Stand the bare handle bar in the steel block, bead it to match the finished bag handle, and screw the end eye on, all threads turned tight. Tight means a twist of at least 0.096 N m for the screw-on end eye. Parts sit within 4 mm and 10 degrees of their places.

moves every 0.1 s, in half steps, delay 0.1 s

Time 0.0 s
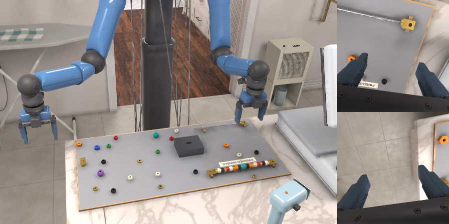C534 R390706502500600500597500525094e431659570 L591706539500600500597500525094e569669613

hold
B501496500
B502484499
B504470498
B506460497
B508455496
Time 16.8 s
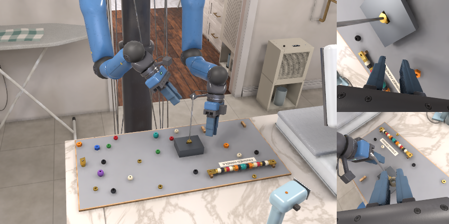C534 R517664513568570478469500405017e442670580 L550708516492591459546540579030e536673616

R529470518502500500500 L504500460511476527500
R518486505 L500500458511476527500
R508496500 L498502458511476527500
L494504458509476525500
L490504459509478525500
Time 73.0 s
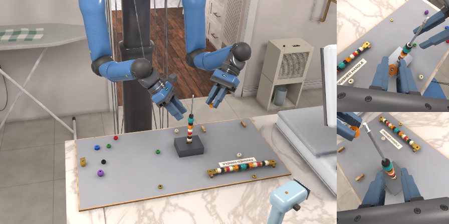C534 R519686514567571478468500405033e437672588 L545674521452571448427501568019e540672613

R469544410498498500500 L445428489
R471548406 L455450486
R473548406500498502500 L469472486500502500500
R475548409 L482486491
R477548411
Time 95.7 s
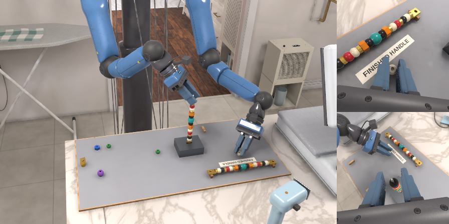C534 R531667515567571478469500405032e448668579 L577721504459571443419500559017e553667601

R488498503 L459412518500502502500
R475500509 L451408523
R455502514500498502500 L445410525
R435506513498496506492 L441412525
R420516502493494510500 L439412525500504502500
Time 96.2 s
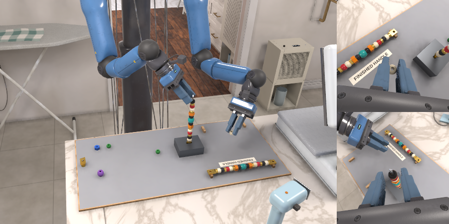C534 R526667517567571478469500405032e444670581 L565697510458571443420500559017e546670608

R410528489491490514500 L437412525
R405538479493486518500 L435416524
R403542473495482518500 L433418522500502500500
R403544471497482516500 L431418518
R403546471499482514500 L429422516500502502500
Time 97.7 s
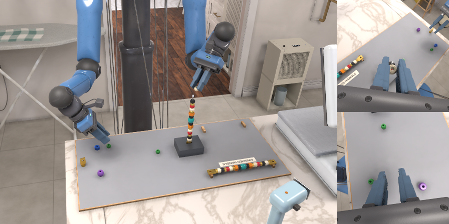C534 R449701497559580511520498402024e424667569 L531657518456571444421500562017e539670605

R429546474505486486500 L500500500
R445540479505490488500
R465528488502494492500
R484516497
R496508502500500500500
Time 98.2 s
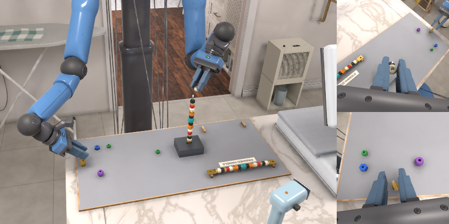C534 R432713490567571522532500405024e414659553 L530657518456571445421500562017e539670605

hold
hold
hold
R500510500 L494502494
R500520500 L489504487
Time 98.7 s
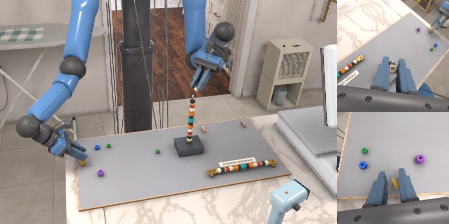C534 R431714491567571522532500405024e414658553 L531657518456571445421500562017e539670606

R500526500 L485508483
R500528500500500500476 L485512483
R500520500 L491516489
R500510500 L498518498
R500504502 L500518502
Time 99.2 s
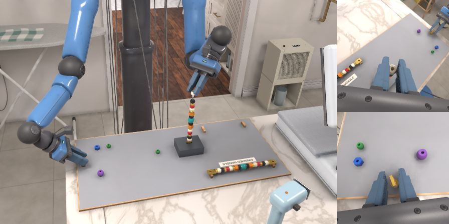C534 R431720490567571523532500405022e413657551 L527660514456571445421500562017e538670605

L500516502500500500515
L500512500
L500508500
hold
hold
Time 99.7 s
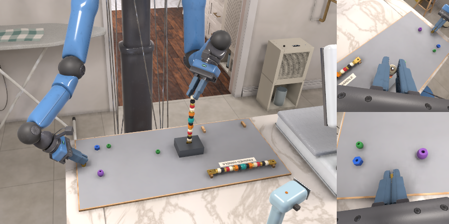C534 R431721491567571523532500405005e413657551 L527664514456571445422500562017e538671608

hold
R500498500
R504488500498500500500
R510472501494500498500 L502500502
R528450506490500495500 L507500510
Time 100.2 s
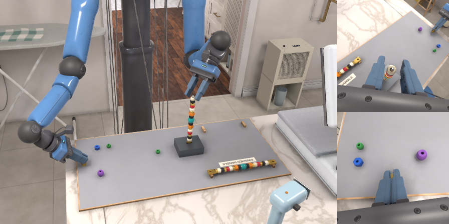C534 R432719491567571522532499405005e414658552 L527664514456571445422500562032e538671608

R545432510486500493500 L515498519
R563424515484500493500 L526498531498500498500
R577422516486500491500 L536498536496502498500
R583426519488500491500 L535492516492504494500
R585430519490500493500 L529488490487506489500
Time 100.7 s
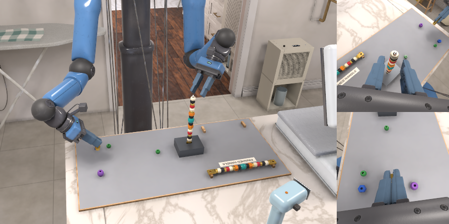C534 R448700494571570512531485406005e420665564 L534663520457570443422503563032e538672612

R585434519492500496500 L522486471487506487500
R585436519494500496500 L516486461487506485500
R587438521 L514486459487508483500
R589438523 L514484461489506483500
R589438523502502498500 L514484461493506486500
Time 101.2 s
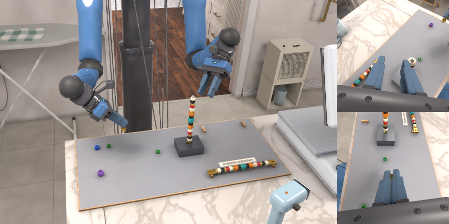C534 R471682499572569508530479407005e428668570 L539660511462568437428521566032e540671607

R589440523504502498500 L514486461495506486500
R589444523506500500500 L514488461495504486500
R587446525508500502500 L512488461497504486500
R589444525510500503500 L512488461501504484500
R589446525512500505500 L512488461503504484500
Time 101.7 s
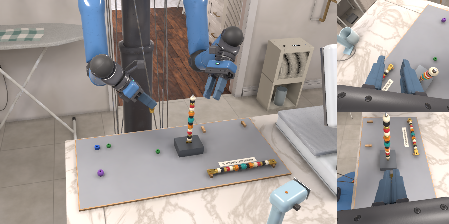C534 R496666506571569511530484406005e436666567 L543656500469571436436534569032e543667596

R589450525514502505500 L512488461503504486500
R583456525516502505500 L512490461505502486500
R567468522514500505500 L512490463509502484500
R549480517510500505500 L512490463511504485500
R528488510506500502500 L512490463511504487500
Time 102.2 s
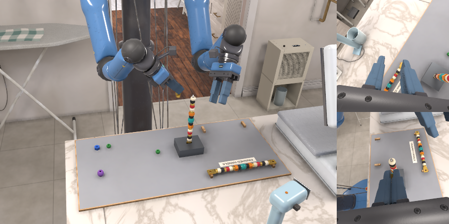C534 R518655513568571519529498404005e448660559 L547653489477578442443538573032e544661583

R510496505 L510490462513504487500
R502498502 L510490464517504487500
L510490464519504487500
L510492464521504487500
L512492465523504487500
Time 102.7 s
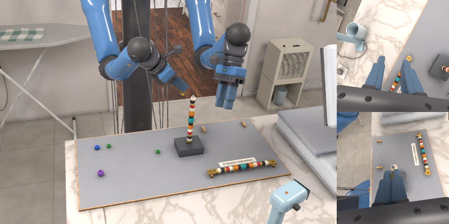C534 R521654513567571521529500404005e451659558 L550651478486589456451532581032e545650567

L512494465525506487500
L512494465525506487500
L512494467527506487500
L510494466531506488500
L510496470529506490500
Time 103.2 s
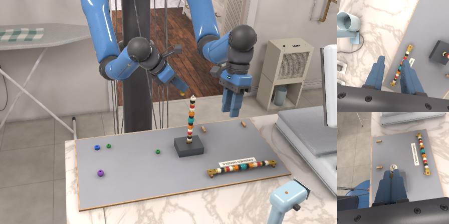C534 R521654513567571521529500404005e451659558 L553650468495598481459516590032e545632551

L507500474525506491500
L507504484518504495500
L504506494512504497500
L502504500506502498500
hold
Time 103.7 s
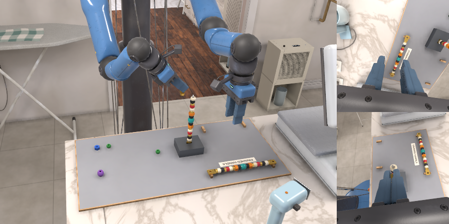C534 R521654513567571521529500404005e451659558 L555651464500600500464500593032e544610541

hold
R510500503
R522502507
R535504512
R543504514
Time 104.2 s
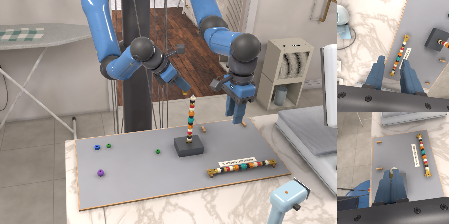C534 R524654514567571521530500404005e452659558 L555651464500600500464500593032e544610541

R535502512
R522500507
R508502504
R500504502
R498506500
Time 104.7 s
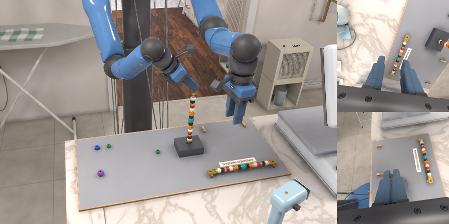C534 R531655517567571521529500404005e455658560 L555651464500600500464500593032e544610541

R500508500
R500508500
R500506502
hold
hold
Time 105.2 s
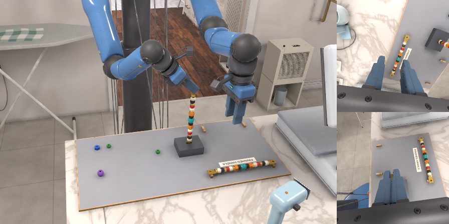C534 R531657517567571521529500404005e455659560 L555651464500600500464500593032e544610541

R500502500
hold
R500502500500500500523
L492494500500502500500
L482490497500504500500
L464490496500506500500
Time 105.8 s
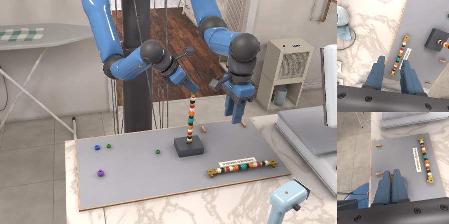C534 R531657516567571521529500404015e455659560 L554650463500600500465500594032e544610541

L448496495500508500500
L450502497500508500500
L462506498500506500500
L480508499
R500500500 L494506500500502500500
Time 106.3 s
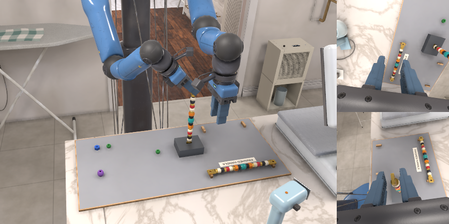C534 R531657516567571521529500404028e455659560 L542650462500600500471500596032e538609540

R490500497
R476500493
R457498488
R445498485
R447496485
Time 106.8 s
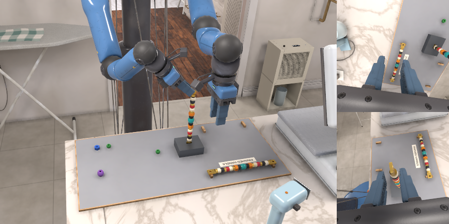C534 R524657514567571520529500404028e452660560 L542651462500600500471500596032e538610540

R458496490502500500500
R470498494
R480500495500500500500
R488500497
R494502500
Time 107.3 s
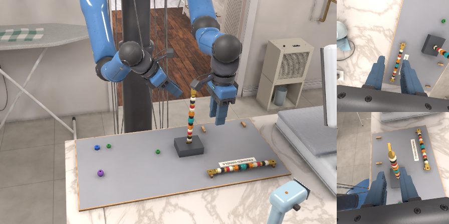C534 R515657512568571521529500404028e447661559 L542651462500600500471500596032e538610540

hold
hold
hold
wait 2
B493499500
B480499500
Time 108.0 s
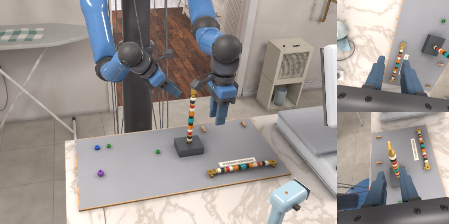C534 R514657512568571521529500404028e447661559 L542651462500600500471500596032e538610540

B467500500
B456501500
B447500500
B442500500
B441500500
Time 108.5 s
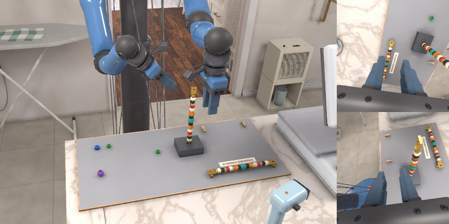C534 R509657530568571521529500404028e442661578 L537651481500600501471499596032e533609559

B442500500
B447500500
B456500500
B466500500
B478500500
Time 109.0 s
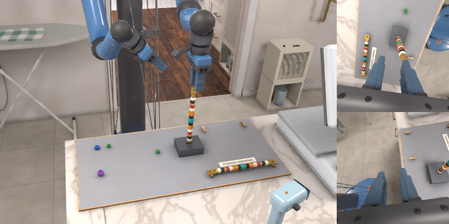C534 R502657561568571520529500404028e435661608 L530650511500600500471500596032e526610589

B491500500
hold
hold
hold
hold
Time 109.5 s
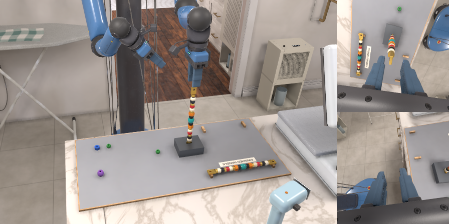C534 R501657566568571521529500404028e434661614 L529651516500600500471500596032e524610594

hold
hold
hold
hold
hold
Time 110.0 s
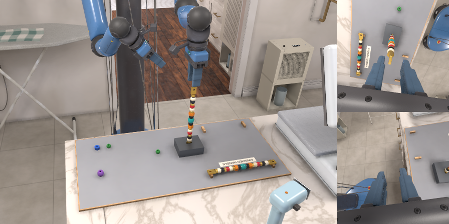C534 R501657567568571521529500404028e434661614 L529650517500600500471500596032e524610594

L500506494
L500508496500498500500
L500516498
L500524498
L500528498
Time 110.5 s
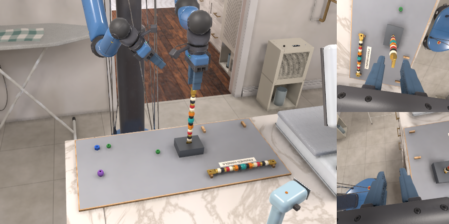C534 R501657566568571521529500404028e434661613 L529653515500600500470500596032e524609594

L500526498
L500518498
L500508500
hold
hold
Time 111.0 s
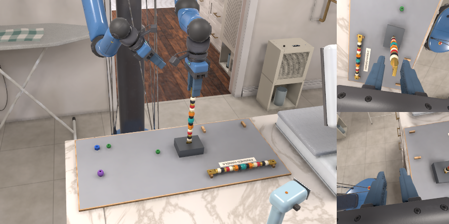C534 R501657566568571521529500404028e434661613 L529659515500600500470500596032e524610594

hold
L500500500
hold
hold
hold
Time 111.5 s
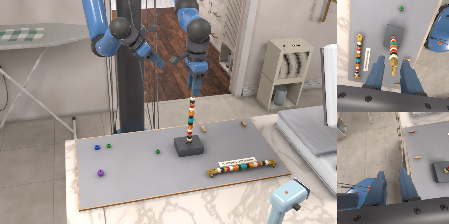C534 R501657566568571521529500404028e434661613 L529659515500600500470500596032e524610594

hold
L500498504
hold
L502498502
hold
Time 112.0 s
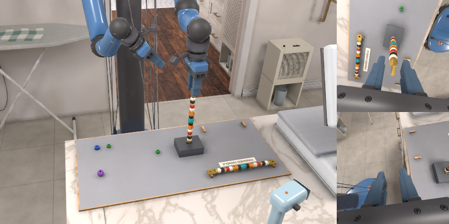C534 R501657566568571521529500404028e434661613 L529659515500600500470500596032e524610594

hold
hold
L496500502
L494500504500500500468
hold
hold
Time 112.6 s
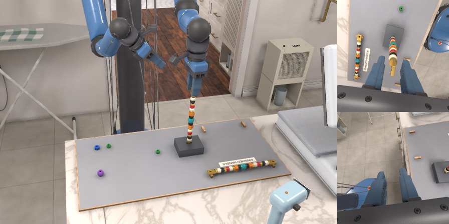C534 R501657566568571521529500404028e434661613 L529659516500600500470500596032e524611595

hold
hold
hold
L500500500500504500500
L500500500500528500500
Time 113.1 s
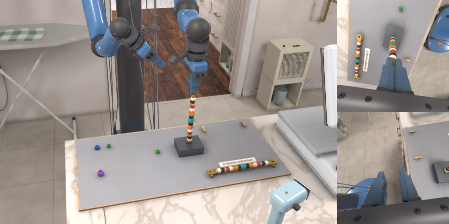C534 R501657566568571521529500404028e434661613 L528659516500600500470500596005e524611595

L500500502500556500500
L500500500500576500500
L500500500500588500500
L500498500500594500500
L500498500500594500500
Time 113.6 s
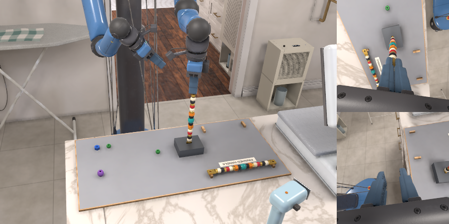C534 R501657566568571521529500404028e434661613 L528659516500600500526500597005e524611595

L500498500500594500500
L500498500500592500500
L500498500498580500500
L500498500498562500523
L500498500498536500500
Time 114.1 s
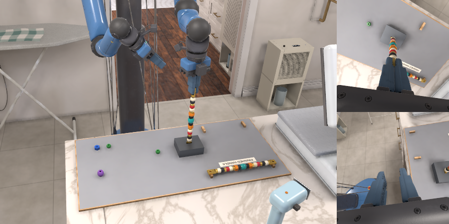C534 R501657566568571521529500404028e434661613 L529659516500600500590500543005e524611595

hold
hold
hold
hold
L500500500500496500500
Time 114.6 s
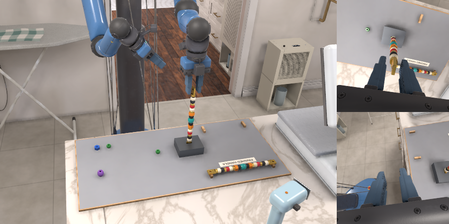C534 R501657566568571521529500404028e434661613 L529659516500600500596500528028e524612595

L500500500500472500500
L500500500500442500500
L500500502500422500500
L500498502500410500500
L500500500500406500500
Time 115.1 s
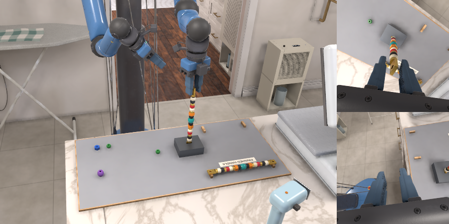C534 R501657566568571521529500404028e434661613 L529659516500600500578500563028e524612595

L500500500500406500500
L500498500500406500500
L500498500500404500500
L500498500500404500500
L500498502500406500500
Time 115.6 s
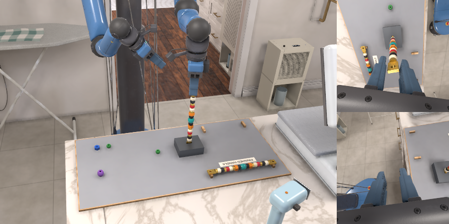C534 R501657566568571521529500404028e434661613 L529659515500600501498499600028e524611594

L500500502498406500500
L500500500498404500500
L498500500500406500500
L498500500500408500500
L500500500500418500500
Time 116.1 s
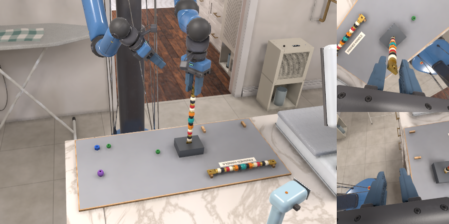C534 R501657566568571521529500404028e434661613 L529659516500600500419500559028e524611595

L500498502500436500500
L500498502500464500500
hold
hold
L500498500500500500472
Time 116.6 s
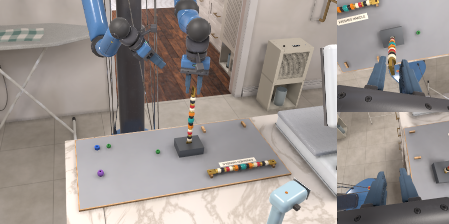C534 R501657566568571521529500404028e434661613 L528659516500600500401500514028e524611595

hold
hold
hold
hold
hold
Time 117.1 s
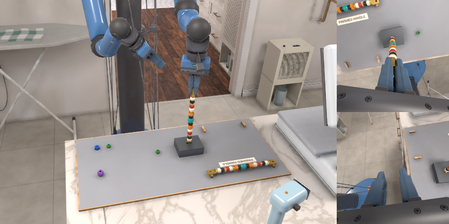C534 R501657566568571521529500404028e434661613 L529659516500600500401500514006e524611595

hold
hold
L500500500500516500500
L500502500500536500500
L500502502500564500500
L500502502500590500500
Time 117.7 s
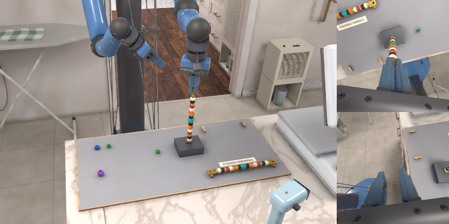C534 R501657566568571521529500404028e434661613 L529659515500600500404500527005e524611594

L500502500500600500500
L500502500500600500500
L500502500500600500500
L500502500500602500500
L500502500500602500500
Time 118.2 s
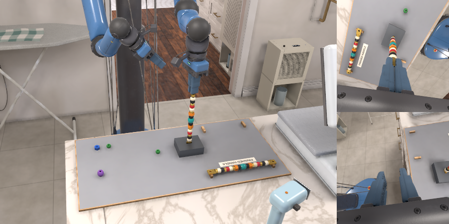C534 R501657566568571521529500404028e434661613 L529659516500600500464500593005e524611595

L500502500500600500500
L500502500500602500500
L500502500500602500500
L500500500500600500500
L500500500500602500500
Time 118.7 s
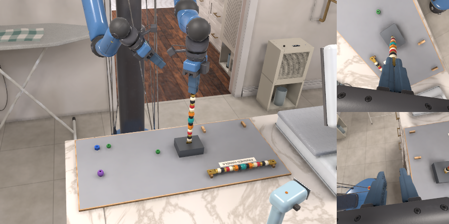C534 R501657566568571521529500404028e434661613 L529659516500600500557500582005e524612595

L500500500500602500500
L500500500500600500500
L500500500500600500500
L500500498500602500500
L500500498500602500500
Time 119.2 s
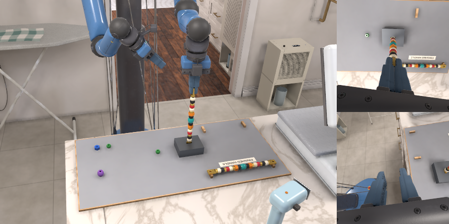C534 R501657566568571521529500404028e434661613 L529659516500600500600500498005e524612595

L500500500500602500500
L500500500498602500500
L498500500500602502500
L498500500500600502500
L498500500498600502500
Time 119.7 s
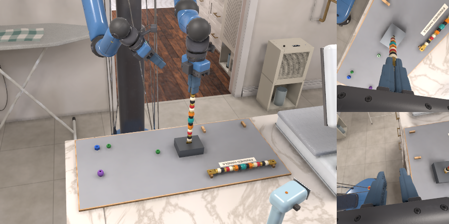C534 R501657566568571521529500404028e434661613 L529659516500600500554500416005e524611595

L498500500500602502500
L498500500500602502500
L498500500500602502500
L500500500500602502500
L500500500500602502500
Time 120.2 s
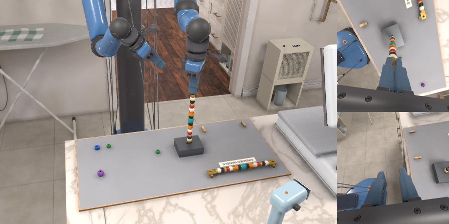C534 R501657566568571521529500404028e434661613 L529659516500600500460500408005e524611595

L500500500500598502500
L498500500500586502500
L498500502500568502523
L498500502500538500500
L500500500500512500500
